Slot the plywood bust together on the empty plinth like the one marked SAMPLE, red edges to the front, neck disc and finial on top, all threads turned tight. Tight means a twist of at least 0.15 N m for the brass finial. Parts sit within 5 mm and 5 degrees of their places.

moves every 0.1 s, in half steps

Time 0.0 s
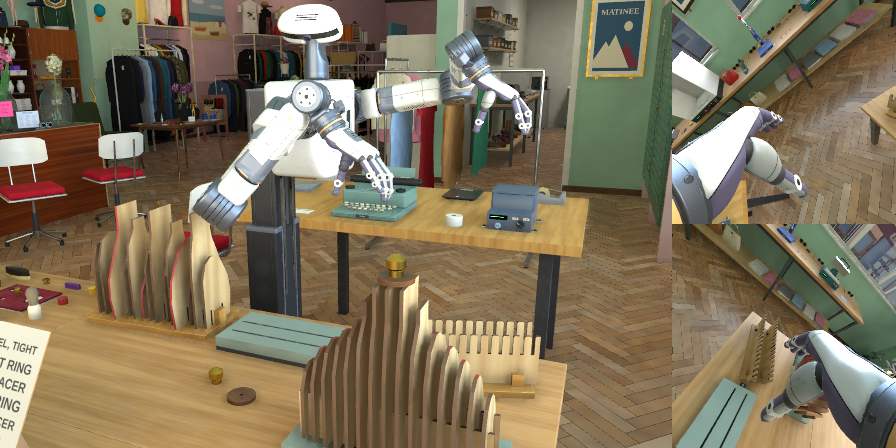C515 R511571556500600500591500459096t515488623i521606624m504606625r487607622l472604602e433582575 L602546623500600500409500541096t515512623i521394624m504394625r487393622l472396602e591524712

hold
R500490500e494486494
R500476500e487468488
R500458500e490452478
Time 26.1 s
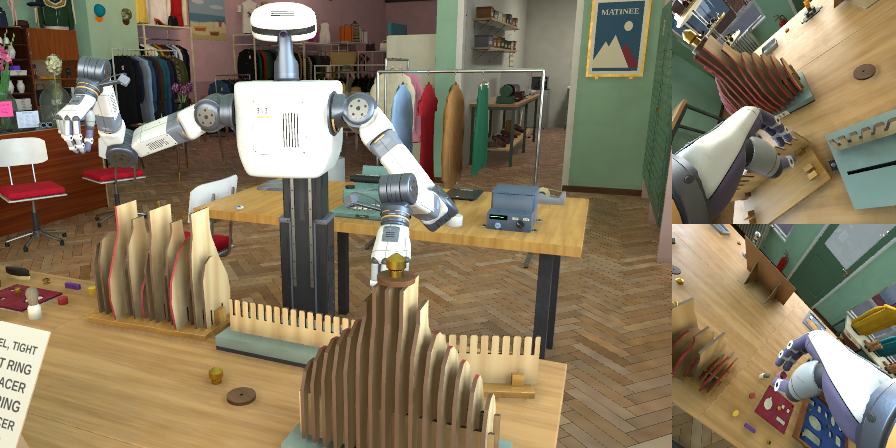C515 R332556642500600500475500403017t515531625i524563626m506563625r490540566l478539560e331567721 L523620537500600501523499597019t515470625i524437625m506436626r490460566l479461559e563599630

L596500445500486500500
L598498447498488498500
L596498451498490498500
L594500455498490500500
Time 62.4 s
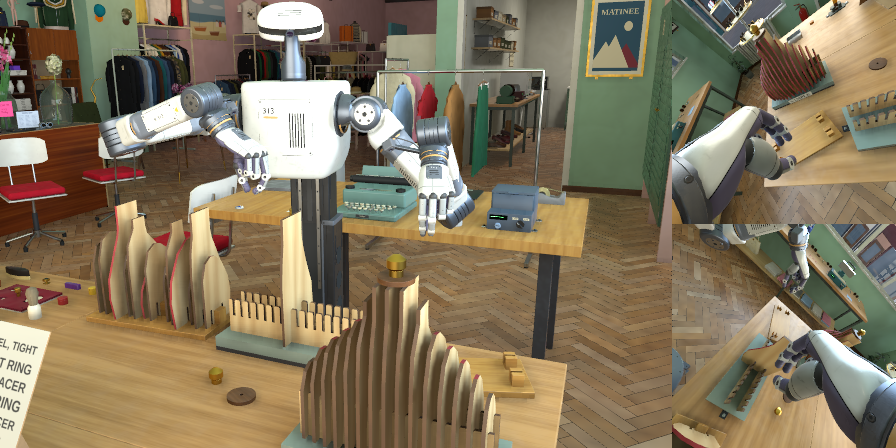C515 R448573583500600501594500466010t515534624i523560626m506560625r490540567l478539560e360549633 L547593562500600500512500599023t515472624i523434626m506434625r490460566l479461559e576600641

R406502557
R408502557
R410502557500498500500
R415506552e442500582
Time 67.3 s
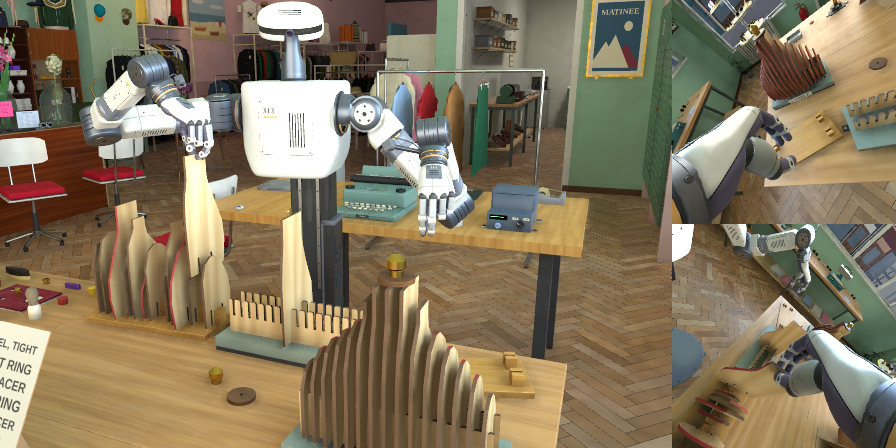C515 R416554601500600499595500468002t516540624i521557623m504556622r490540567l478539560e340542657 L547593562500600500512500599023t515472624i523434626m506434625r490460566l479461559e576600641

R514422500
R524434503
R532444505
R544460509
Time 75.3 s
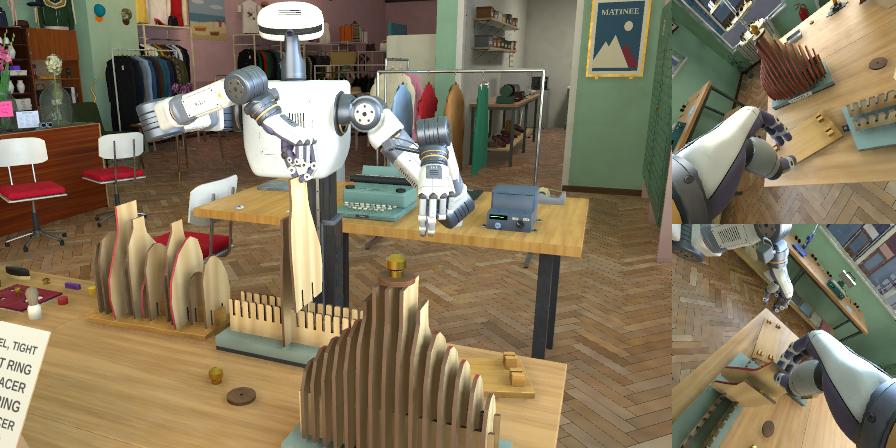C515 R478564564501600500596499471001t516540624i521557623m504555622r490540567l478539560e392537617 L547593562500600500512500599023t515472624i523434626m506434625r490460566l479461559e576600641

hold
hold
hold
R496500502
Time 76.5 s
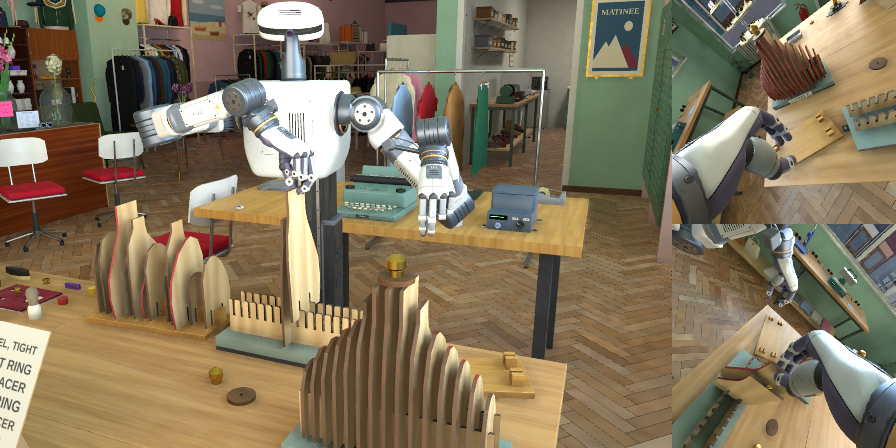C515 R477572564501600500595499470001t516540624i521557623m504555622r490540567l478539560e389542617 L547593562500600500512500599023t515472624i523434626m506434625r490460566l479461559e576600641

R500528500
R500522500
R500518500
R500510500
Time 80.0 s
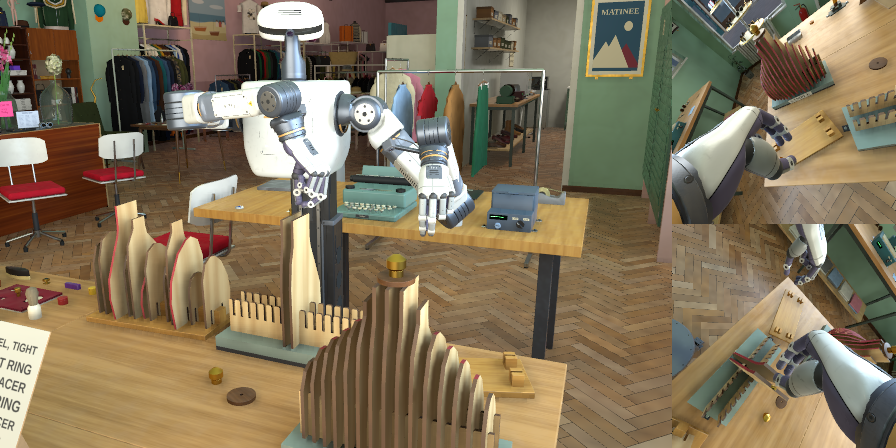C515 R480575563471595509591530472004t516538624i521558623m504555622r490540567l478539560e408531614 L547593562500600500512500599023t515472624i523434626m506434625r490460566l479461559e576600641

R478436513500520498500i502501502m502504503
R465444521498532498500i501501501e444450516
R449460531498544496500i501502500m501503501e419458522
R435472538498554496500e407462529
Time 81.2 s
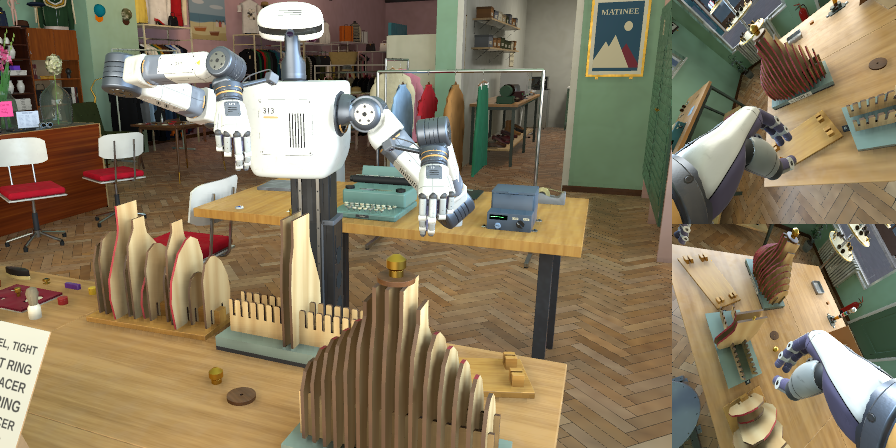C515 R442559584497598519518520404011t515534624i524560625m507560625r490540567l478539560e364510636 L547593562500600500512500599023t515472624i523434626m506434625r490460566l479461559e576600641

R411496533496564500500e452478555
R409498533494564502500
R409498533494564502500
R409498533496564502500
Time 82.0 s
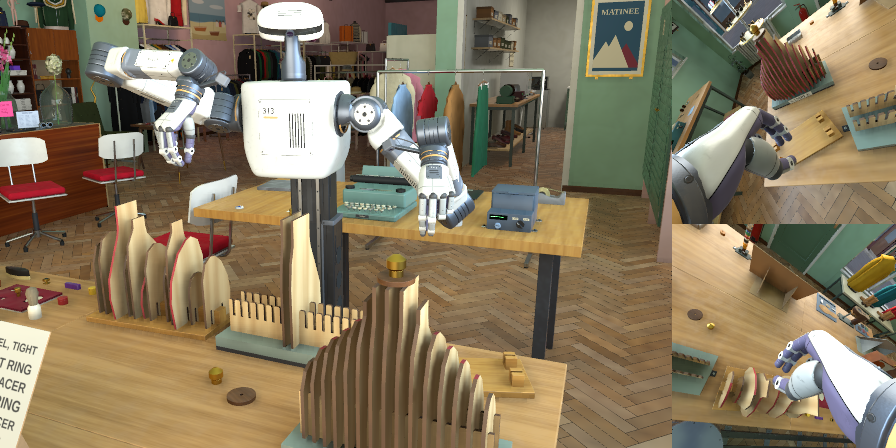C515 R406558597509599508435512425011t515534624i524560625m507560625r490540567l478539560e348504658 L547593562500600500512500599023t515472624i523434626m506434625r490460566l479461559e576600641

R413510537498564506500
R413516539498566506500
R415522540500564508500e485496534
R415528542500564508500e489490536
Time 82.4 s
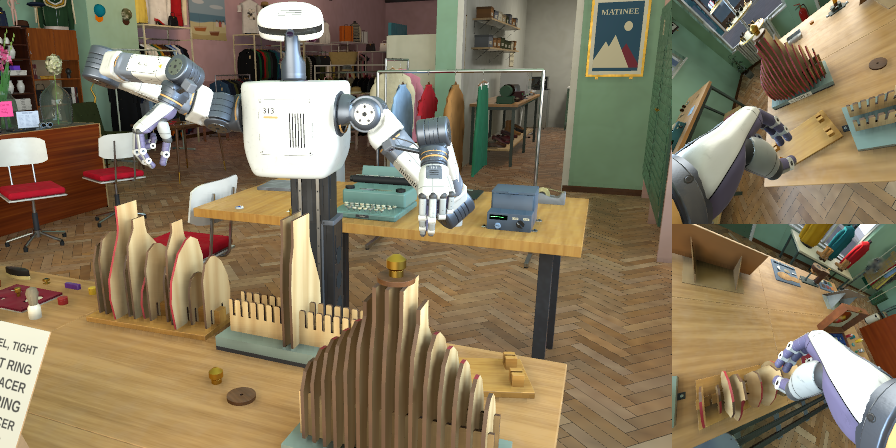C515 R389561605507600502408508461011t515534624i524560625m507560625r490540567l478539560e344505666 L547593562500600500512500599023t515472624i523434626m506434625r490460566l479461559e576600641

R417534546500564508500e485500534
R421538546500564506500e485504530
R421544546500562506500e487504528
R427546542500558506500e487510524
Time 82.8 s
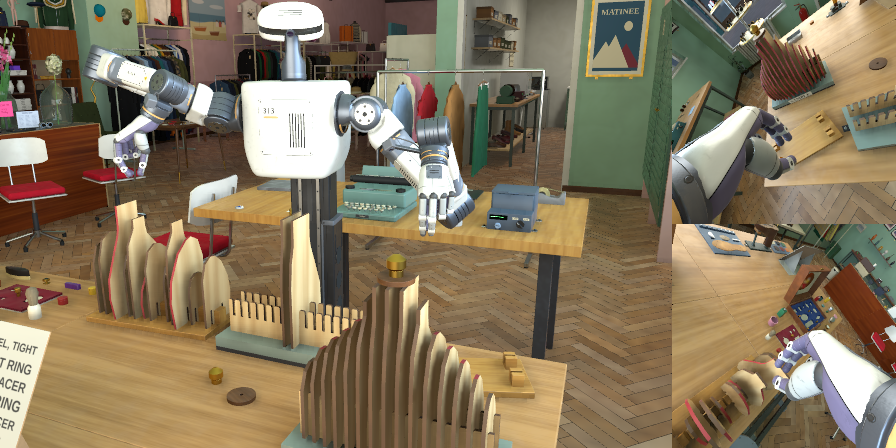C515 R372569614504600499400504504011t515534624i524560625m507560625r490540567l478539560e340505673 L547593562500600500512500599023t515472624i523434626m506434625r490460566l479461559e576600641

R441548536502548506500
R457548527502536504500
R472540517502522504500
R486530508500512502500
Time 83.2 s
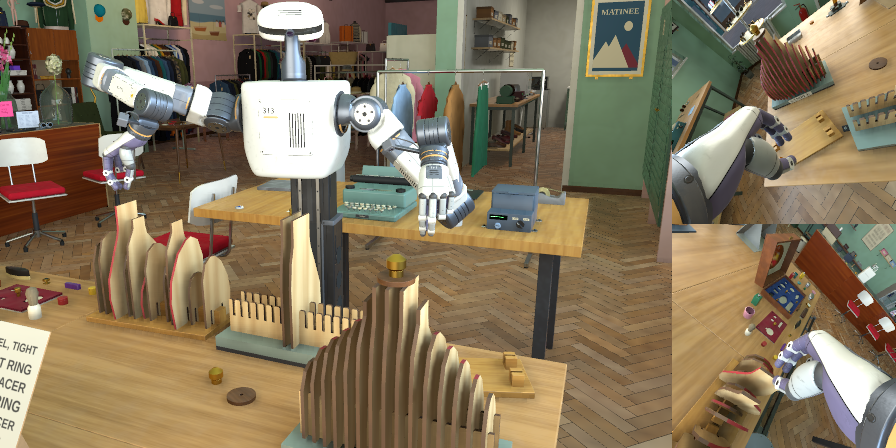C515 R362578620501600499405501530011t515534624i524560625m507560625r490540567l478539560e338510675 L547593562500600500512500599023t515472624i523434626m506434625r490460566l479461559e576600641

R496516502
hold
hold
hold
hold
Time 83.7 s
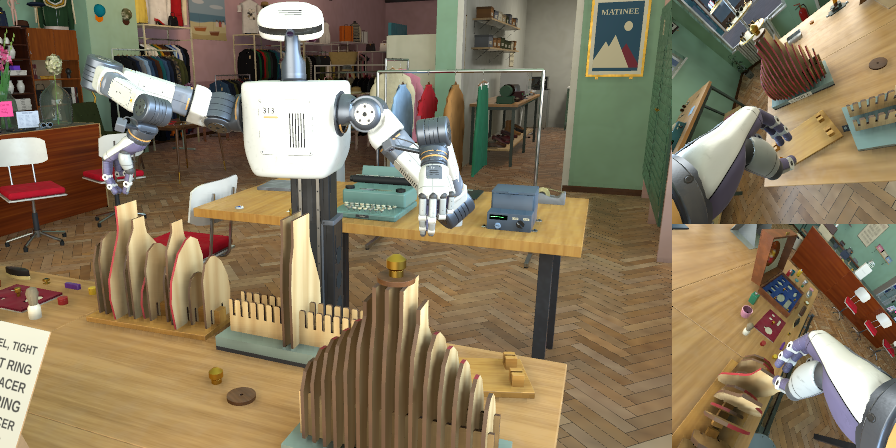C515 R362580620500600499405500532011t515534624i524560625m507560625r490540567l478539560e337511675 L547593562500600500512500599023t515472624i523434626m506434625r490460566l479461559e576600641

R498518500502500500500t500496500i500503500m500503500
R496538500
R496550500
R498546498502500500500
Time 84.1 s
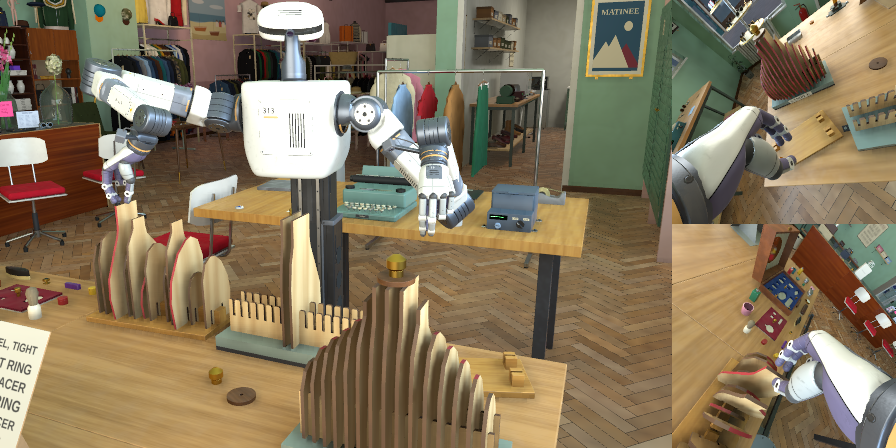C515 R361587620500600500405500532018t515530624i524563625m507563625r490540567l478539560e337513673 L547593562500600500512500599023t515472624i523434626m506434625r490460566l479461559e576600641

R500542500
R500536500e504506486
R500522500e502502492
hold
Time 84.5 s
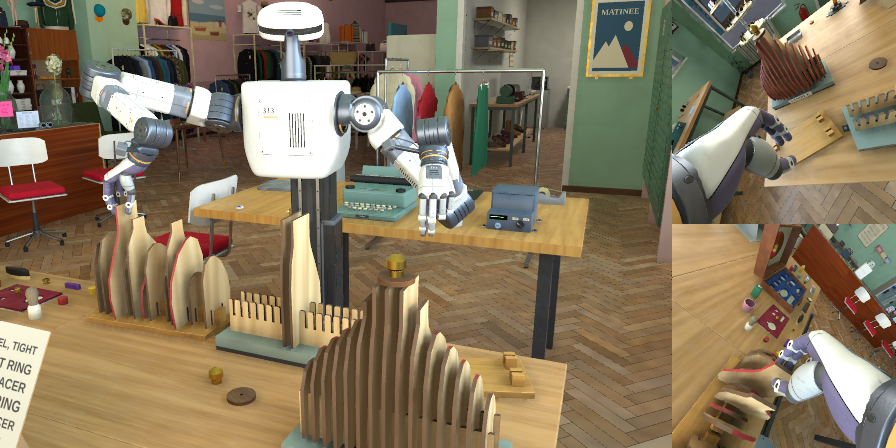C515 R361593620500600501405500532018t515530624i524563625m507563625r490540567l478539560e337515671 L547593562500600500512500599023t515472624i523434626m506434625r490460566l479461559e576600641

hold
hold
Rt499503501i498498500m499497500
Rt500505500i498495499m499495498
Rt500506500m499495498
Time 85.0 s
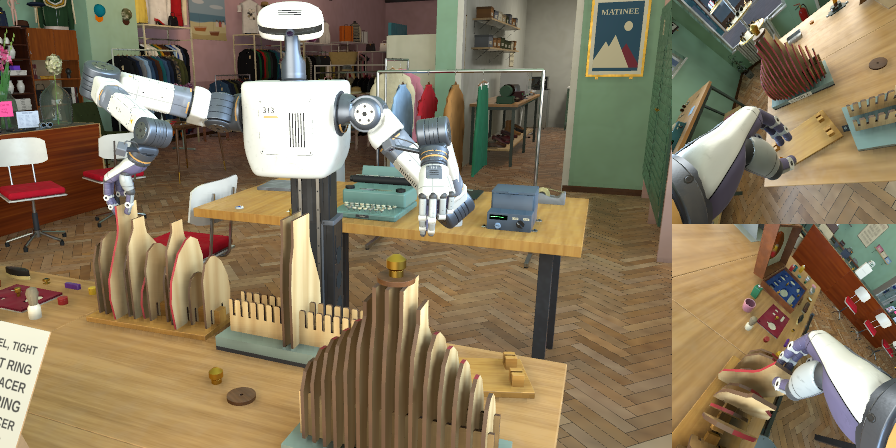C515 R361593620500600501405500532011t515533625i522560625m506559624r490540567l478539560e337515671 L547593562500600500512500599023t515472624i523434626m506434625r490460566l479461559e576600641

Rt501509498i499495498m499495497
Rt501509498i499495498m499495497
Rt501508498i499495498m499495497
Rt501509498
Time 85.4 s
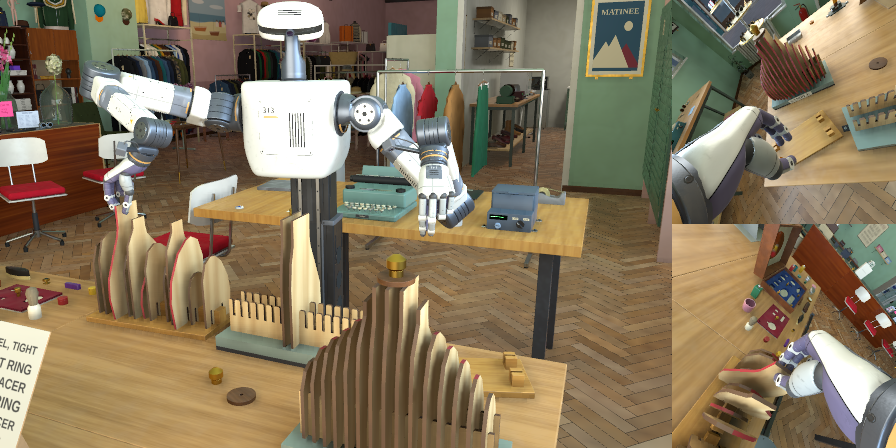C515 R361593620500600501405500532003t516539624i521556623m504556622r490540567l478539560e337515671 L547593562500600500512500599023t515472624i523434626m506434625r490460566l479461559e576600641

Rt501510497i500495498m500495497
Rt501511496
hold
hold
R500498500
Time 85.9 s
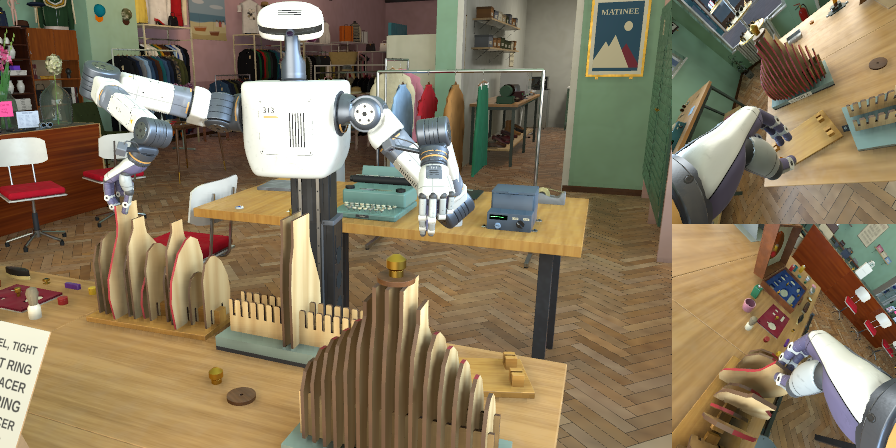C515 R361593620500600501405500532002t516540624i522557623m504556622r490540567l478539560e337515671 L547593562500600500512500599023t515472624i523434626m506434625r490460566l479461559e576600641

R500494500
R500486500
R500480500
R502470502
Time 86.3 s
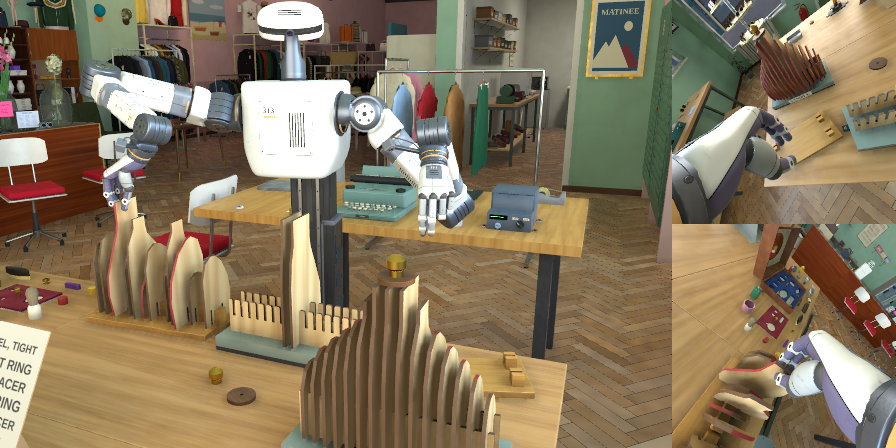C515 R361591620500600501405500533002t516540624i522557623m504556622r490540567l478539560e337515671 L547593562500600500512500599023t515472624i523434626m506434625r490460566l479461559e576600641

R502458502
R502444502
R500434500
R500424502e507470520
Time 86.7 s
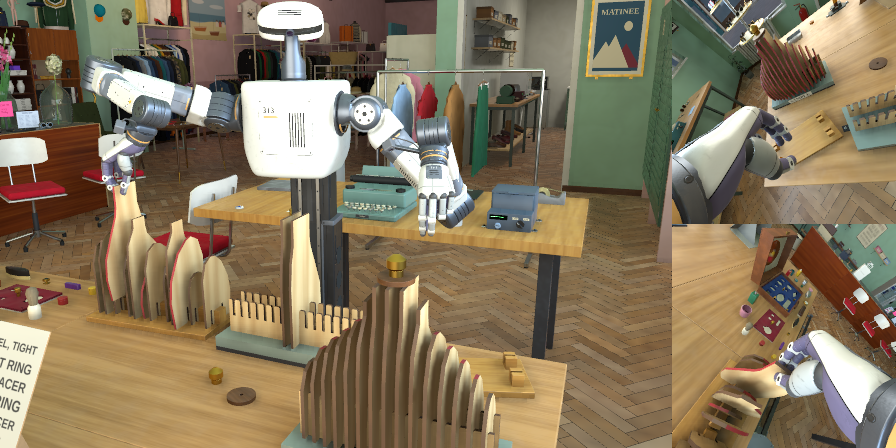C515 R361579620500600501405500532002t516540624i522557623m504556622r490540567l478539560e337511675 L547593562500600500512500599023t515472624i523434626m506434625r490460566l479461559e576600641

R500418502e509466520
R502408504e509466522
R502406504e515456522
R502404504e521446523
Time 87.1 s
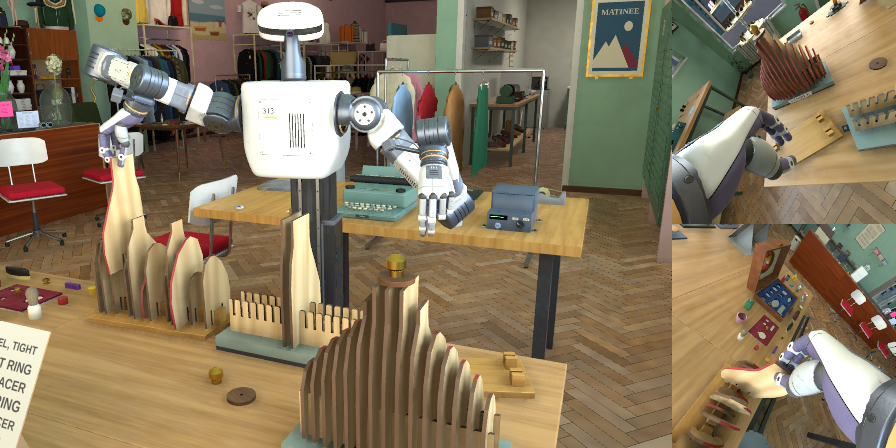C515 R361561621500600500405500532002t516540624i522557623m504555621r490540567l478539560e339504679 L547593562500600500512500599023t515472624i523434626m506434625r490460566l479461559e576600641

R502404504e525442523
R504402504e531438525
R504404502e537434525
R506406500500498502500e541434525
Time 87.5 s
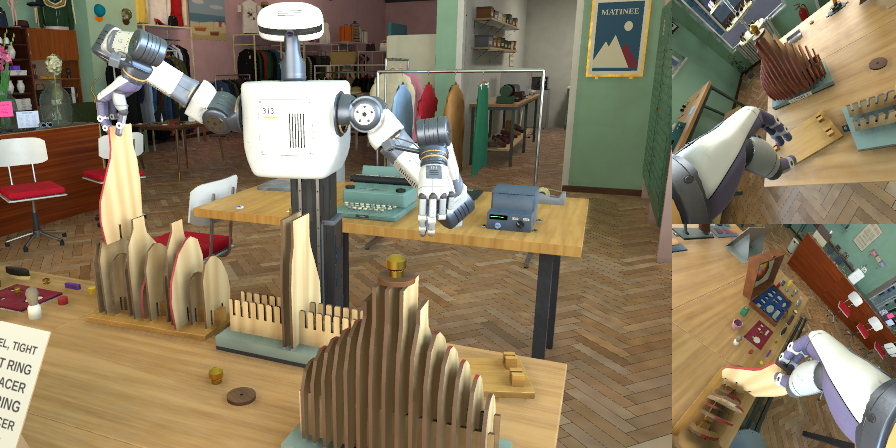C515 R362541622500600501405500532002t516540624i522557623m504555621r490540567l478539560e345492684 L547593562500600500512500599023t515472624i523434626m506434625r490460566l479461559e576600641

R508410498500494500500e541440523
R512418494500490500500e539450517
R514428488500488500500e536458509
R519440479500482502500e532468499
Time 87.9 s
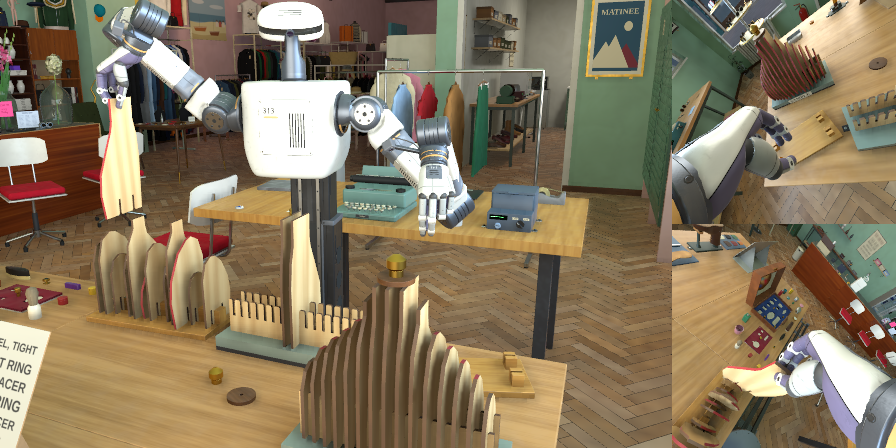C515 R364525620500600501403500526002t516540624i522557623m504555621r490540567l478539560e353481688 L547593562500600500512500599023t515472624i523434626m506434625r490460566l479461559e576600641

R525448471500478500500e524478489
R531462465500472500500e513492480
R537474457500466500500
R543490449498460500500
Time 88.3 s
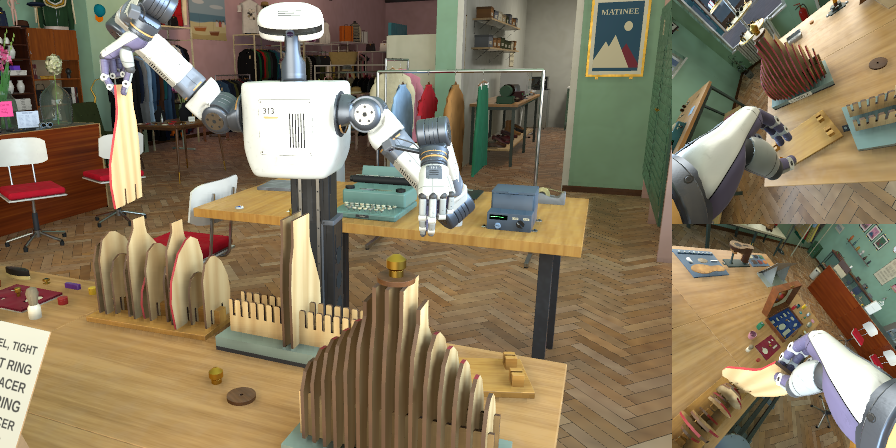C515 R371518613500600501400500505002t516540624i522557623m504555621r490540567l478539560e357478684 L547593562500600500512500599023t515472624i523434626m506434625r490460566l479461559e576600641

R548500443498454500500
R554512436498450500500
R560518434498446500500
R564526430498442500500e509504462
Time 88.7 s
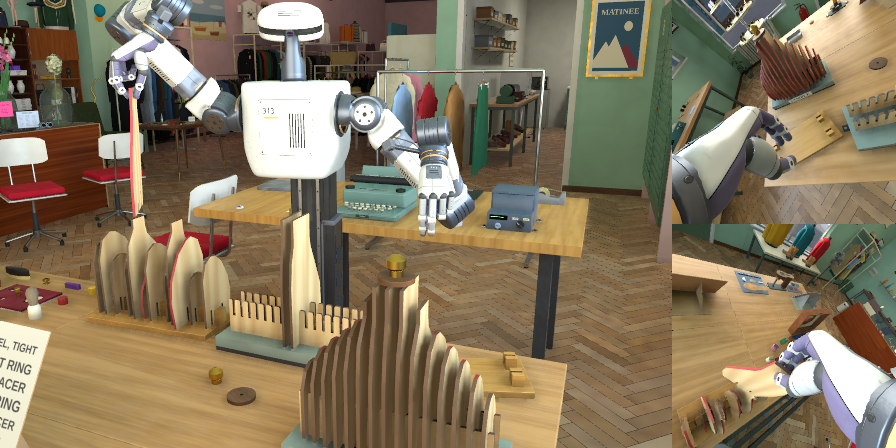C515 R382521600500600500405500469002t516540624i522557623m504555621r490540567l478539560e359478677 L547593562500600500512500599023t515472624i523434626m506434625r490460566l479461559e576600641

R566530430498440500500e509508462
R568534432498438498500e505512460
R570534434498436498500e501518460
R572534440498436498500e499520460
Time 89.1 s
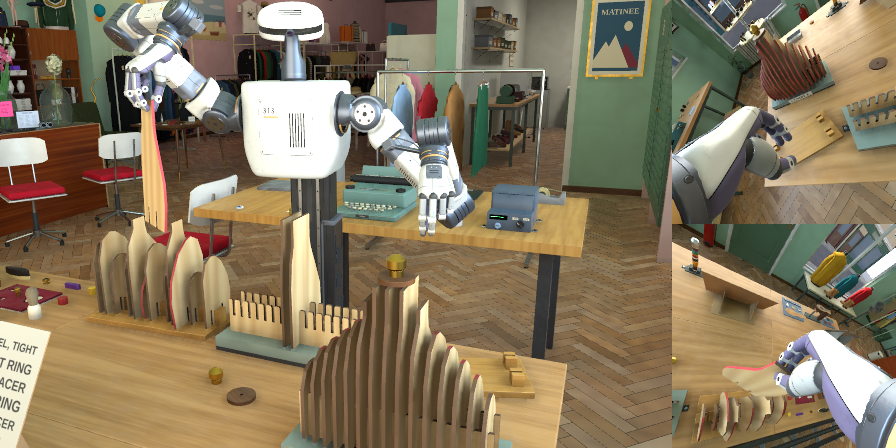C515 R396528586500600500427500432002t516540624i522557623m504555621r490540567l478539560e361480669 L547593562500600500512500599023t515472624i523434626m506434625r490460566l479461559e576600641

R572536446498434498500e499524462
R575536456498436498500
R577538462498436498500
R577536470498436498500
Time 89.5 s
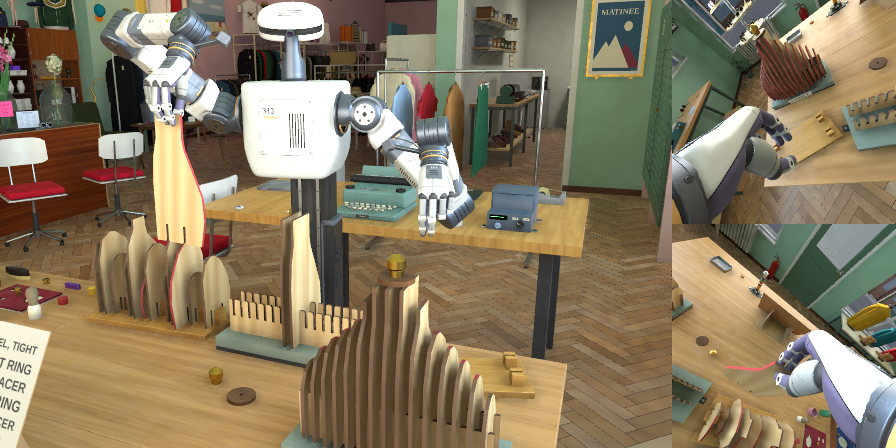C515 R411535577500600500463500407002t516540624i522557623m504555621r490540567l478539560e361485661 L547593562500600500512500599023t515472624i523434626m506434625r490460566l479461559e576600641

R577538476498436498500
R578538484498436498500e497530466
R580538488498436498500e501530466
R582538492498436498500e503534462
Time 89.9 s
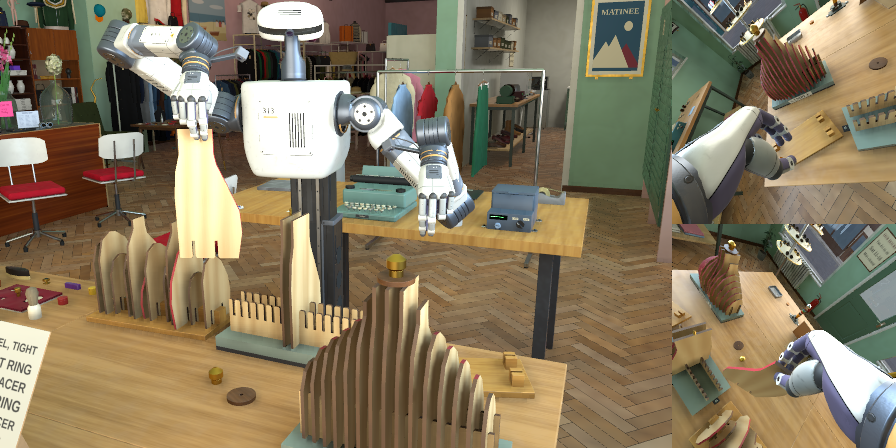C515 R427543574501600499507499400002t516540624i522557623m504555621r490540567l478539560e360492653 L547593562500600500512500599023t515472624i523434626m506434625r490460566l479461559e576600641

R582538494498436498500e505540458
R584538496500434498500e509544454
R582538496500436496500e515548450
R582538498500438496500e518550447
